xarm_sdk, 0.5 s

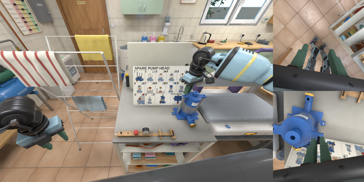R 471 -366 211, 0 0 -100, -29 96 1, 8. L 319 297 141, 1 -1 -100, 48 -88 1, 48. Base. Head -8 40. Camera 104 -12 567, 76 -11 -64, -15 -99 0
right.set_servo_cartesian([470.8, -365.8, 211.1, 179.7, 0.0, -162.9])
right.set_gripper_position(65)
left.set_servo_cartesian([318.8, 297.4, 141.2, 179.5, -0.1, 28.6])
left.set_gripper_position(372)
base.move(0.0, 0.0, 0.0)
head.move(-8.5, 40.0)

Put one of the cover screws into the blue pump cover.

right.set_servo_cartesian([470.0, -364.9, 196.3, 179.7, 0.0, -163.0])
right.set_gripper_position(0)
base.move(0.0, 0.2, 0.0)
